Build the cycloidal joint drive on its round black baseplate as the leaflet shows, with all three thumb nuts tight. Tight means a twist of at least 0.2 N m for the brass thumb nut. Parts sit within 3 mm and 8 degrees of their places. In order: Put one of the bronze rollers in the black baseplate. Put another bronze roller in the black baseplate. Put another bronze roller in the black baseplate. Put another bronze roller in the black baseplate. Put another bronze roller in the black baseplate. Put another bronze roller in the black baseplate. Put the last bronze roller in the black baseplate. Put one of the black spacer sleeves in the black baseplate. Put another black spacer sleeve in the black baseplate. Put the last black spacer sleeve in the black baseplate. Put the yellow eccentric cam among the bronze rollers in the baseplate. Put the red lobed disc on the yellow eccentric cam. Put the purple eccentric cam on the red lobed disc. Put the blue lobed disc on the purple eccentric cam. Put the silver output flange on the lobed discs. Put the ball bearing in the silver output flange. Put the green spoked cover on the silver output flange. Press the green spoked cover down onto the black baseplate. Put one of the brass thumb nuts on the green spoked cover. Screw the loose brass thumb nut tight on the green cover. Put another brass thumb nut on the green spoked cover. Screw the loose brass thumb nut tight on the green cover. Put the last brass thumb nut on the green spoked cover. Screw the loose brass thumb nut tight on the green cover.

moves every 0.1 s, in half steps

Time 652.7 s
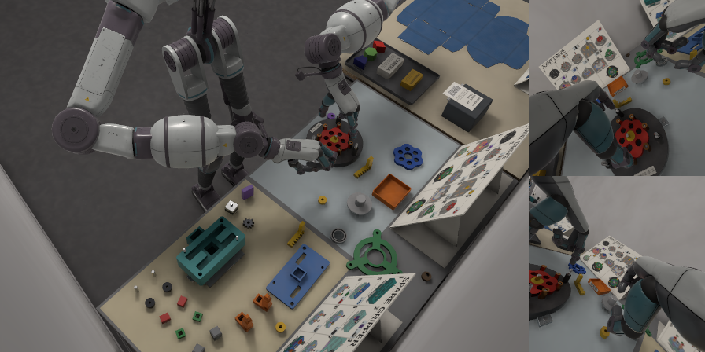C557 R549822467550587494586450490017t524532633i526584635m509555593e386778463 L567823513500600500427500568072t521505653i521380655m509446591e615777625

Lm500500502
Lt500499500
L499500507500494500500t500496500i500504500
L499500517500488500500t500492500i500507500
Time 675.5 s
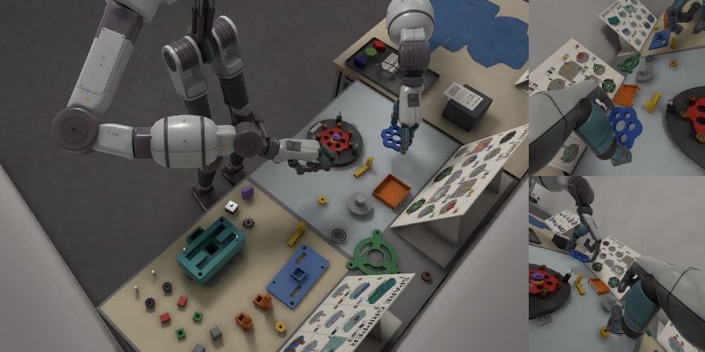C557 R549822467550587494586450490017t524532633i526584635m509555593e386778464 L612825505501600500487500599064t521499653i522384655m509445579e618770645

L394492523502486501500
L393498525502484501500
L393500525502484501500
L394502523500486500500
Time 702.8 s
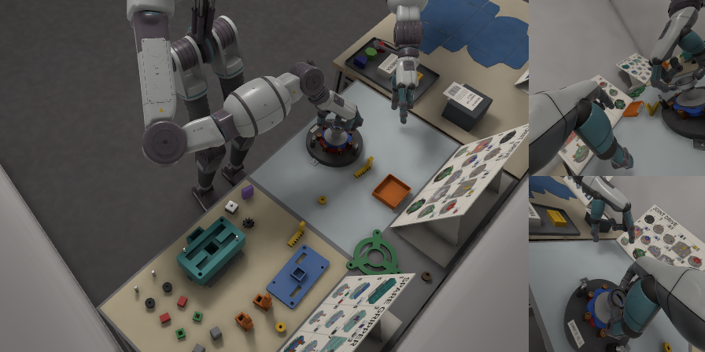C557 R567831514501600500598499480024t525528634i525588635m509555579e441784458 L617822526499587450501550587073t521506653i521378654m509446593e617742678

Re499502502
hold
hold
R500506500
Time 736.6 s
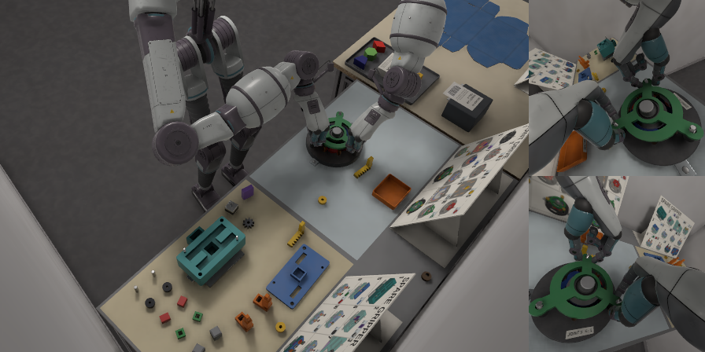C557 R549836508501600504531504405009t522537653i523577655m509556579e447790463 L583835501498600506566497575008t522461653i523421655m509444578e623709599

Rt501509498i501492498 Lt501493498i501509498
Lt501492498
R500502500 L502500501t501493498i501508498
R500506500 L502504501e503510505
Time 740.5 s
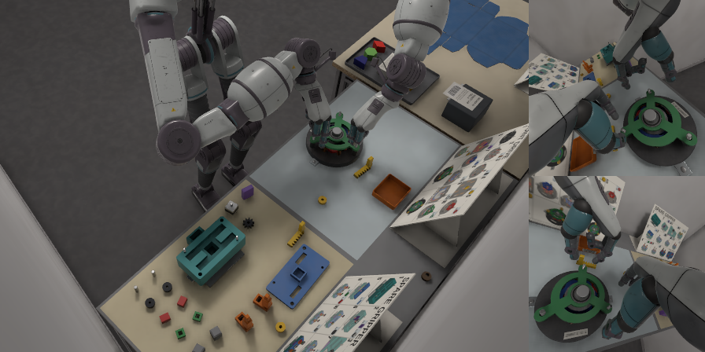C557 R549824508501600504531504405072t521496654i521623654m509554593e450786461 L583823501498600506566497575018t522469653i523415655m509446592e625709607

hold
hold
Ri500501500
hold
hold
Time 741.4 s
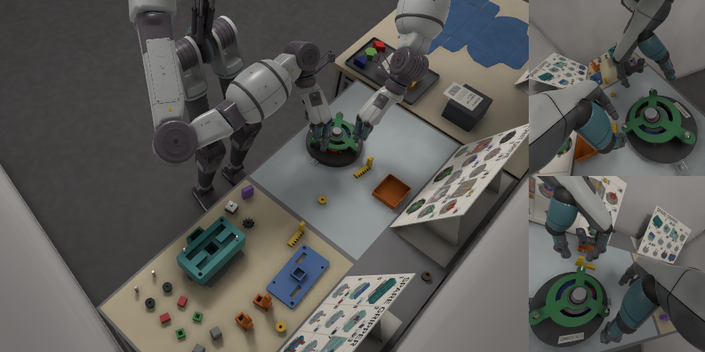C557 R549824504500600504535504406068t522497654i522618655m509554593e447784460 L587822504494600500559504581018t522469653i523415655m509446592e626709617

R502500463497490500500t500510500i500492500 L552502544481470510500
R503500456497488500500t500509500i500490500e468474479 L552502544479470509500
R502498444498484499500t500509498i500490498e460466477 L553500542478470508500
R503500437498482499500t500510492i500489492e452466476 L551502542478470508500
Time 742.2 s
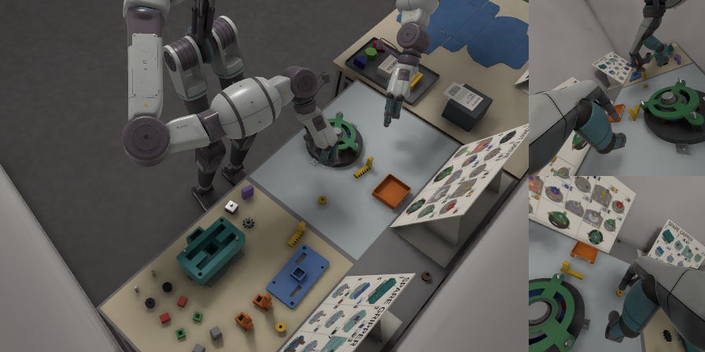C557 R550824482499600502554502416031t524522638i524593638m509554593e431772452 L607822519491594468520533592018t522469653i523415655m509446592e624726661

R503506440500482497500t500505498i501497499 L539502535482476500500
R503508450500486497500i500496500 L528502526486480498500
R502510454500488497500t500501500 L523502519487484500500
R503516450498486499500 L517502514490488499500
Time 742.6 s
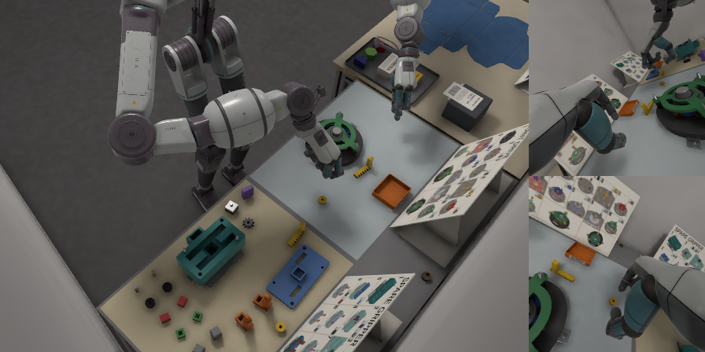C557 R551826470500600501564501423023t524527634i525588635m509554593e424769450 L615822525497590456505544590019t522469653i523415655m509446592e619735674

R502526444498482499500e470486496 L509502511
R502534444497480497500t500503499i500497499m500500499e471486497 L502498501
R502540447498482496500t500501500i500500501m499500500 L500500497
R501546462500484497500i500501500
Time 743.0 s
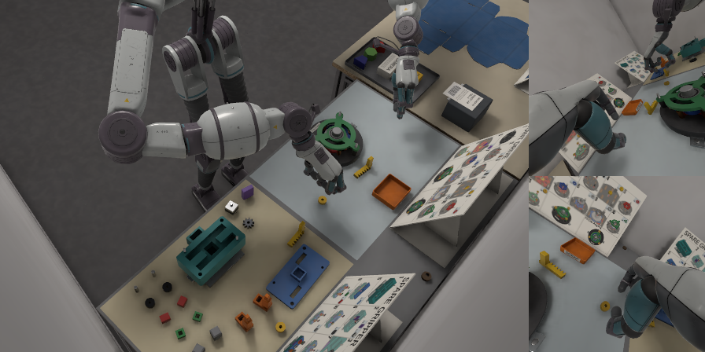C557 R552832458500600499574499433020t524530633i525585635m509554592e419766450 L617822527499588453501547588019t522469653i523415655m509446592e618737677

R500548479498486499500t500501500m500500501
R501544493498490499500t500501500
R500540497498494499500
R500536500501496498500
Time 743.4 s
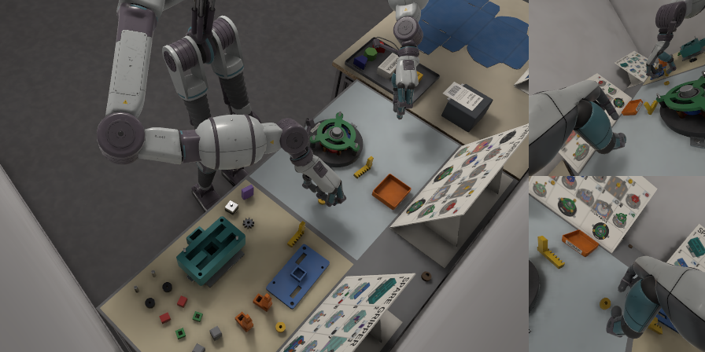C557 R552841455501600499579499439020t524530633i525587635m509554593e417769451 L617822527499588453501547588019t522469653i523415655m509446592e618738677

R500532500
R501520498
R500508500
hold
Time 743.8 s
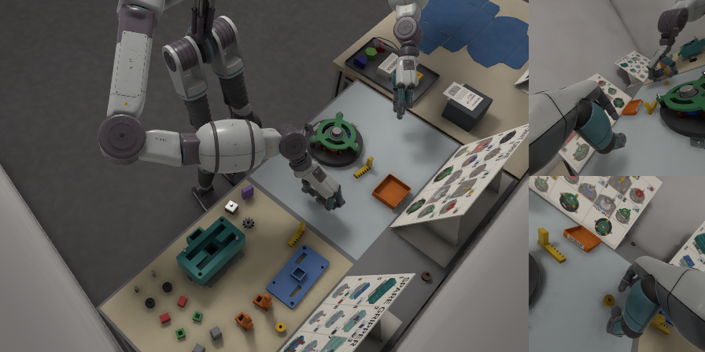C557 R552846455501600499580499439020t524530633i525587635m509554593e417771452 L617822527499588453501547588019t522469653i523415655m509446592e618738677

hold
R505506507
R510510513e513504500
R510516513e513506500
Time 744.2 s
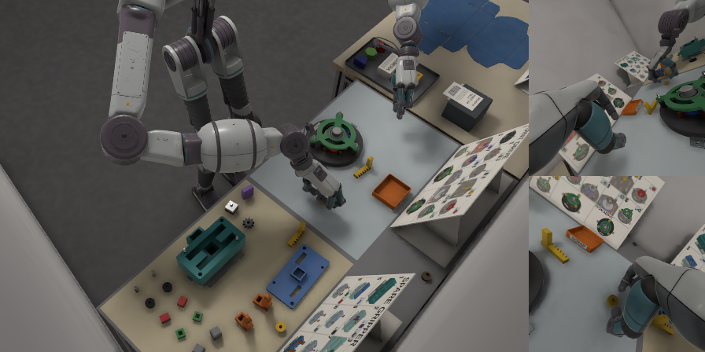C557 R553847457501600500580499439020t524530633i525587635m509554593e418772452 L617822527499588453501547588019t522469653i523415655m509446592e618738677

R506518508
R502522504
R500520500
R501518498
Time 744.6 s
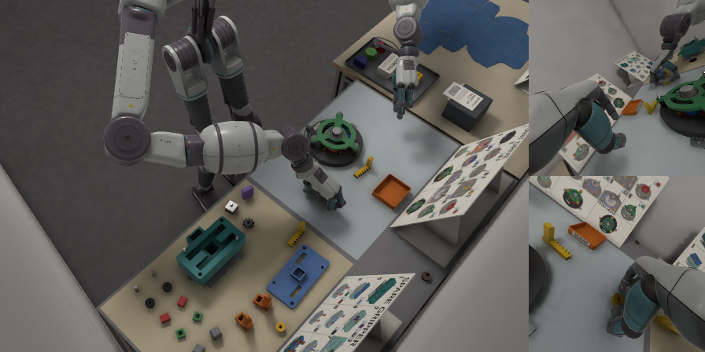C557 R553851457501600499579499439020t524530633i525587635m509554593e419774453 L617822527499588453501547588019t522469653i523415655m509446592e618738677

R500514500
R500510500
R500506500
hold
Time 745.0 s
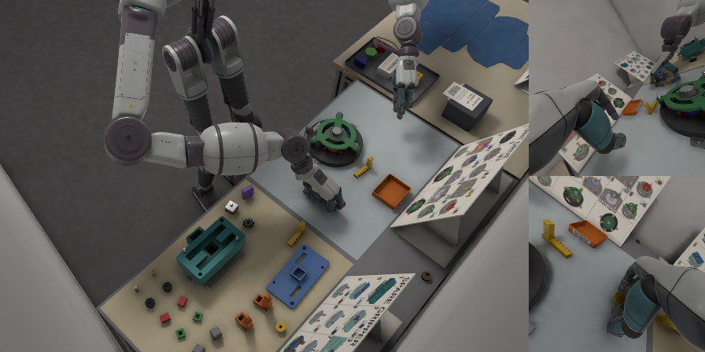C557 R553853457501600499579499439020t524530633i525587634m509554593e419775453 L617822527499588453501547588019t522469653i523415655m509446592e618738677

Ri500500501
Rt500499500
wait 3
R499502502
hold
hold
R500502500t500501500i500499501
Rt500505500i500495500
Rt500508500i501492500
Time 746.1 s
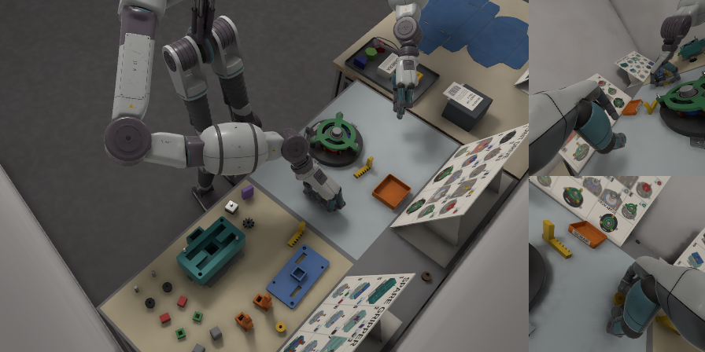C557 R554853457501600499579499439018t524531633i525585635m509554593e419775453 L617822527499588453501547588019t522469653i523415655m509446592e618738677

Rt500509500i501495500
Ri500495500
Rt500496500i500499500
Rt501497498i501496498m500500497
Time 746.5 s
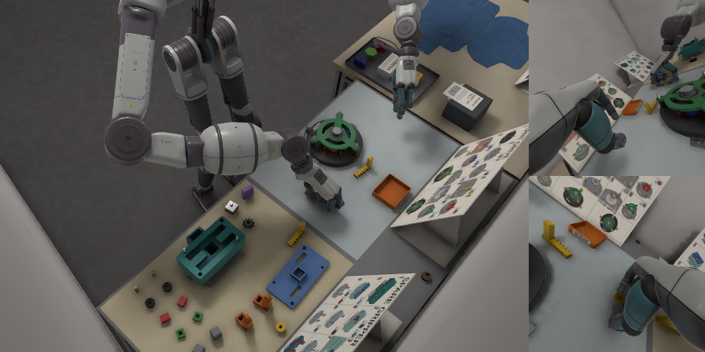C557 R554853457501600499579499439010t524537634i526580635m509554593e419775453 L617822527499588453501547588019t522469653i523415655m509446592e618738677

Rt501501497i501494497m500499496
R500500500t501504498m500499496
R500490500t500506499i500495499m500500496
R500478500t500506499m500500496
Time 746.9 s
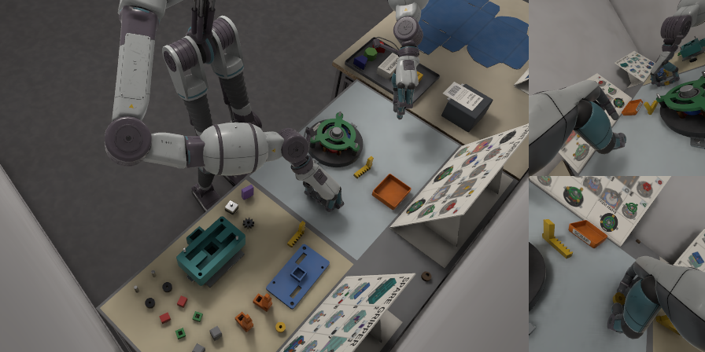C557 R553853457501600500579499439010t525535632i526578634m509554588e419775453 L617822527499588453501547588019t522469653i523415655m509446592e618738677

R500462500i501494499m500500496
R500450503t501506498i501493498m500500496e499474489
R499434510m500500496e499468486
R498426522e499470489
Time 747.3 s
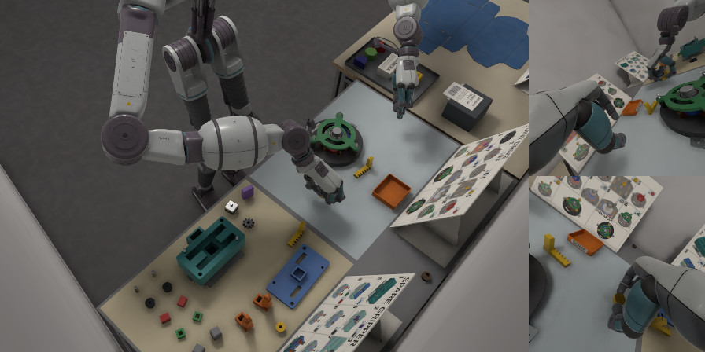C557 R553842458501600499579498439009t524536633i526577635m509554583e419770451 L617822527499588453501547588019t522469653i523415655m509446592e618738677

R494430547500502500500t501506498m500501497e504482493
R492440574e511492496
R488460595499502502500e518506500
R490472602499502502500m500501498e526514503
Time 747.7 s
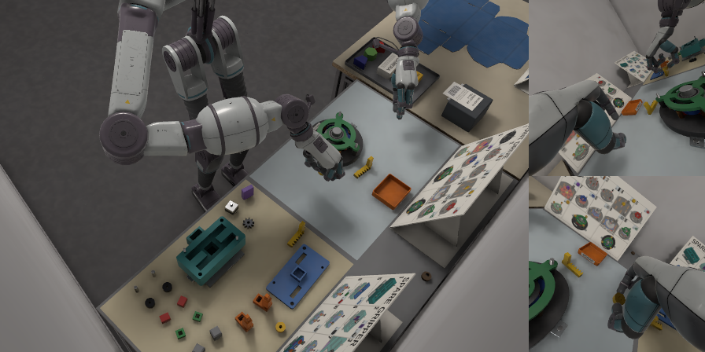C557 R552830471502600499579498438010t524536633i526577635m509555580e420768450 L617822527499588453501547588019t522469653i523415655m509446592e618738677

R489488606502504501500e532524509
R489496606e537530512
R489502603e540532515
R490504593500502503500e540532515
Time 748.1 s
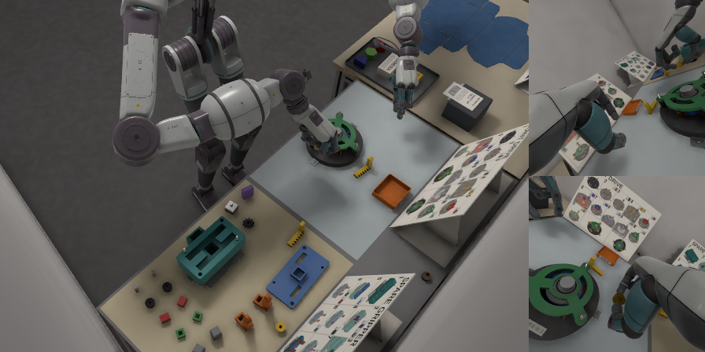C557 R550828491502600499577498437010t524536633i526577635m509556578e426774452 L617822527499588453501547588019t522469653i523415655m509446592e618738677

R493508577e537530515
R494512560500502500500e530528514
R495520540
R498520522
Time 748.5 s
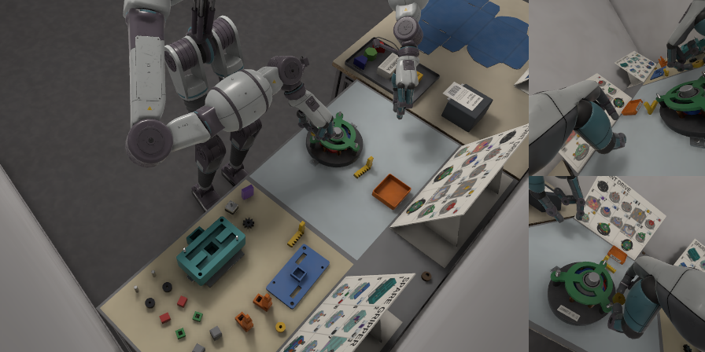C557 R548830506502600499576498436010t524536633i526577635m509556578e432780455 L617822527499588453501547588019t522469653i523415655m509446592e618738677

R498514509
hold
hold
hold
R503502500
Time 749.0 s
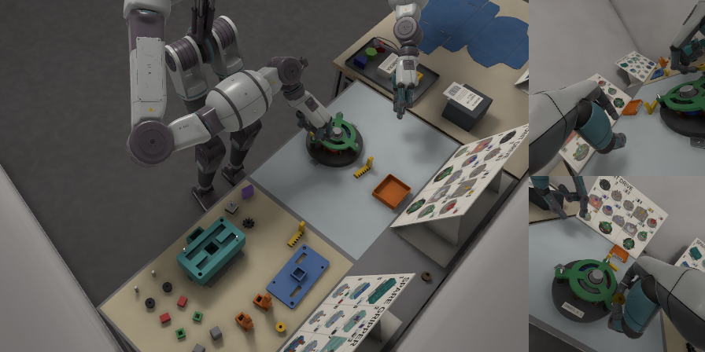C557 R548832507502600499577498436010t524536633i526577635m509556578e432781456 L617822527499588453501547588019t522469653i523415655m509446592e618738677

R504504498
R504508498
R501510498
R500510500
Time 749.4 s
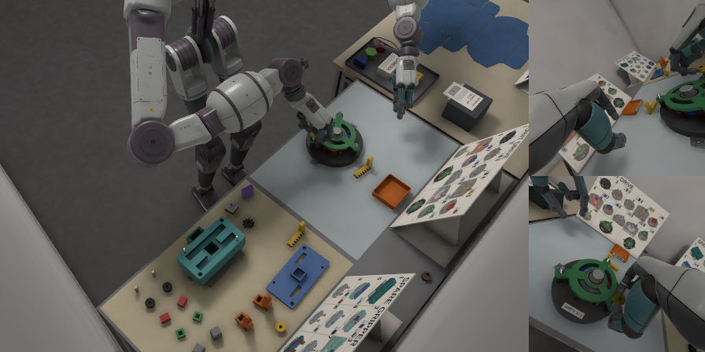C557 R548834507501600499577498436010t524536633i526577635m509556578e433782457 L617822527499588453501547588019t522469653i523415655m509446592e618738677

R500508500
R500506500
hold
hold
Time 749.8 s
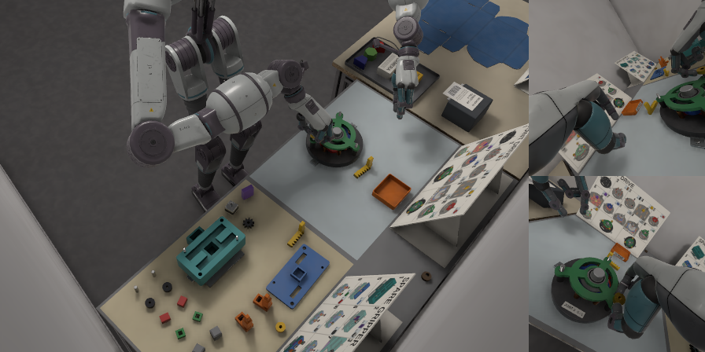C557 R548835507502600499577498436010t524536633i526577635m509556578e432782457 L617822527499588453501547588019t522469653i523415655m509446592e618738677

hold
R500506500
R500510500
R500512500
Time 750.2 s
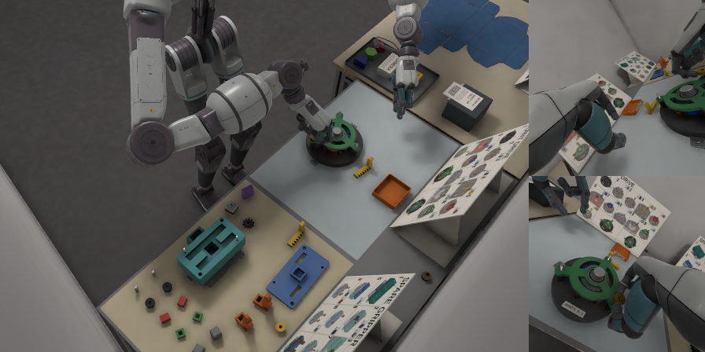C557 R548836507502600499577498436010t524536633i526577635m509556578e432783457 L617822527499588453501547588019t522469653i523415655m509446592e618738677

R500508500
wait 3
Rt501505499i501494498
Rt500502499i500498499
Rt500499500i500501500
hold
Rt500499500
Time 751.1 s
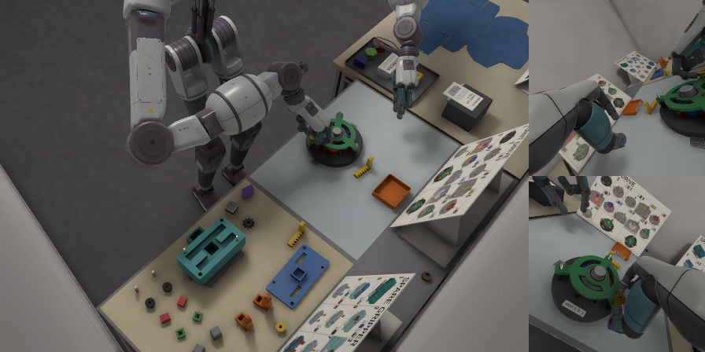C557 R548837507502600499577498436012t524534633i526579635m509556578e432783457 L617822527499588453501547588019t522469653i523415655m509446592e618738677

R500502500t500499500i500501500
Rt500496500i499503500
Rt500495500i499505500
Rm500500501
Rt501500500i500503500m500499507
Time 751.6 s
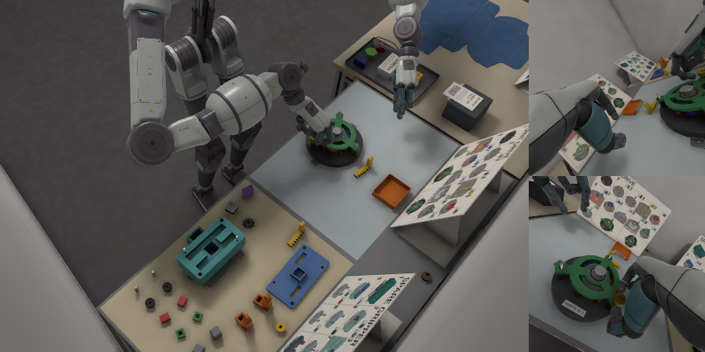C557 R548837507502600499577498436019t524530633i525583635m509556579e432783457 L617822527499588453501547588019t522469653i523415655m509446592e618738677

R500498500t500502500m500498509
R500488500t500502500m500498509
R500476500m500500507e506486492
R500468500m500501505e509482489
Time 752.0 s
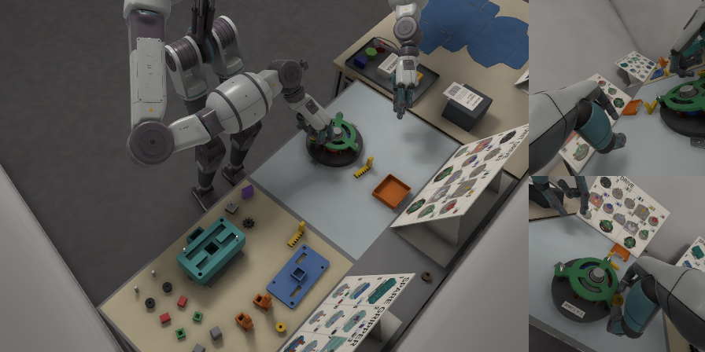C557 R548834507502600499577498436017t524531633i526585635m509554590e432782457 L617822527499588453501547588019t522469653i523415655m509446592e618738677

R500466500e509484492
R500478500
Rm500500501
hold
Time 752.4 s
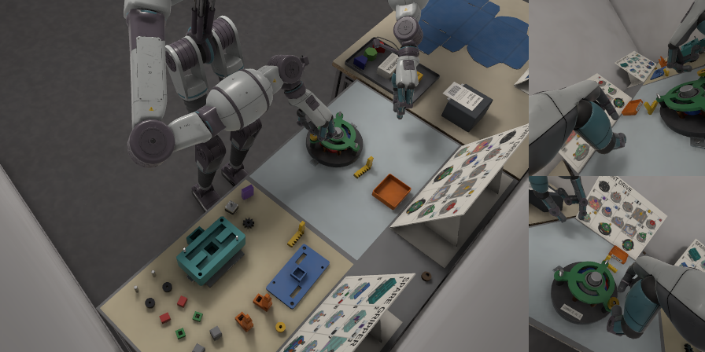C557 R548830507502600499577498436017t524532633i526585635m509554592e433780456 L617822527499588453501547588019t522469653i523415655m509446592e618738677

hold
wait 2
R496496486500516500500t500503500i500496500
R490496471500534500500t500505500i500495500
R485498456500550503500i500495500
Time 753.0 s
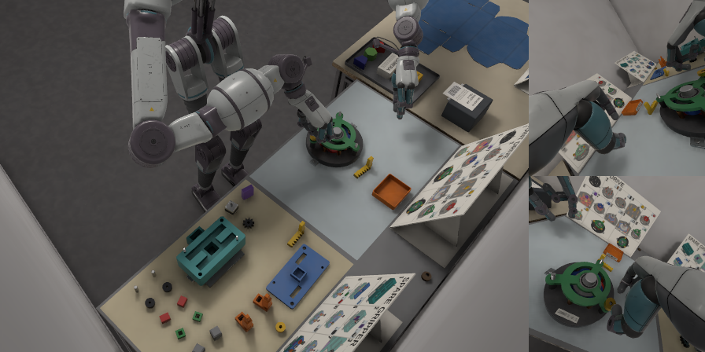C557 R547830504502600499569498427013t524534633i526582635m509554593e433781456 L617822527499588453501547588019t522469653i523415655m509446592e618738677

R480506449500558503500i501495500e514522514
R483520452499558502500i501495500e516526516
R487534463499550502500t500501500i501495500e516532521
R493538481500530503500t500502500i500495500e510528519
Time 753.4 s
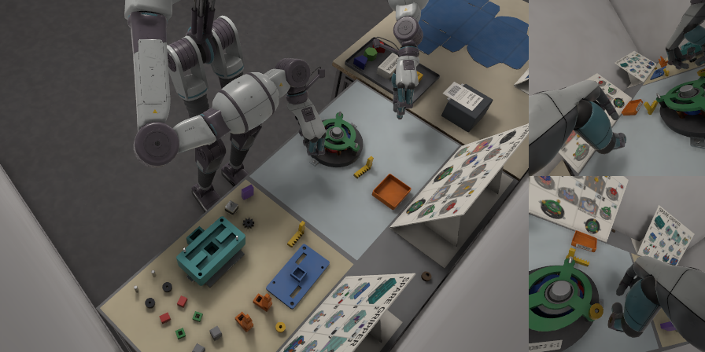C557 R544833495501600500536500407007t524537633i527576636m509554593e436787460 L617822527499588453501547588019t522469653i523415655m509446592e618738677

R498532493499512502500t500503500i500495500e504516511
R498522499t500504500i500495500
Rt500504500i501495500
Rt500504500i501495500
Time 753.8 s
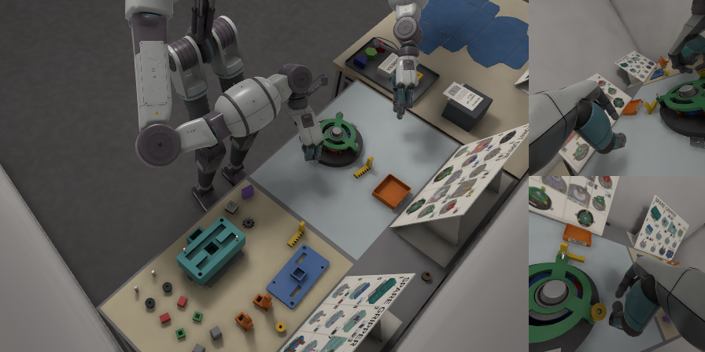C557 R543838494500600499531499405000t524541633i527569636m509554593e436789461 L617822527499588453501547588019t522469653i523415655m509446592e618738677

Rt500504500i501496500
R504500501t500504500i500497500
R520500507t500505500
R535500514t500505500
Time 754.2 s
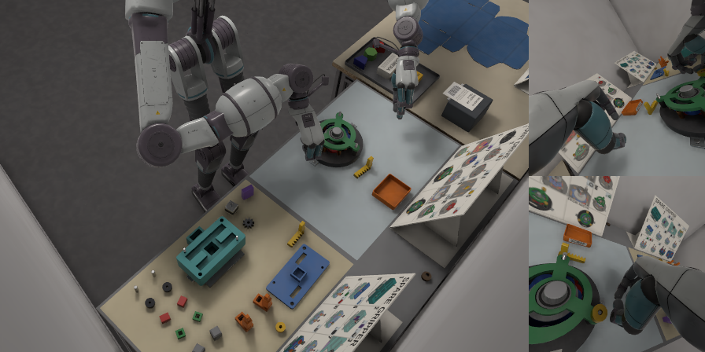C557 R545838495500600499531499405000t524546634i528565636m509554593e437790462 L617822527499588453501547588019t522469653i523415655m509446592e618738677

R526500525t500505500
R507500535t501500499i500499499
R493500546t505501499i501497498m500500498e517512511
R486500551m500500497e517512511
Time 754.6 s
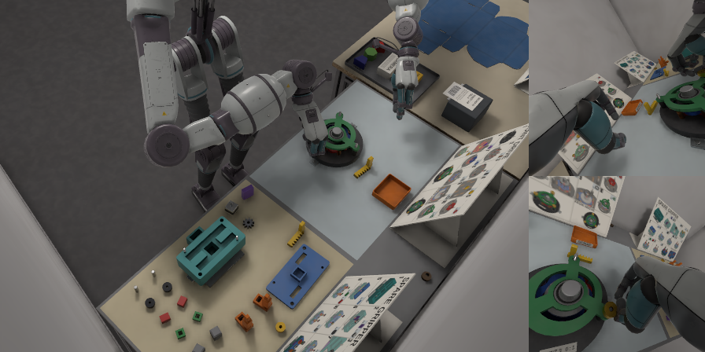C557 R547838500500600500532500405000t519550632i528565636m509554592e441792464 L617822526499588453502547588019t522469653i523415655m509446592e618738677

R484500550t505502500m500500496
R486500551t505503499i501495498m500500496
R489500553i501492496m500500496
R492502559t503503499m500500496
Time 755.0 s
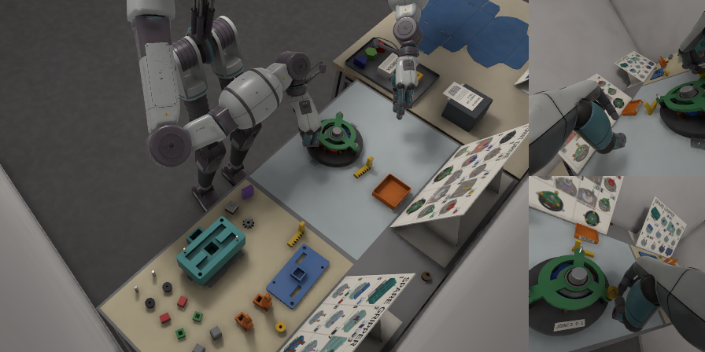C557 R542838508500600499530499405000t524552632i527570638m509554587e442795466 L617822526499588453502547588019t522469653i523415655m509446592e618738677

R494502560t501502499i502489495m500500496e531510513
R495500543m500500496e533476489
R491498508m500500496e512460473
R486500464m500500496e476462469
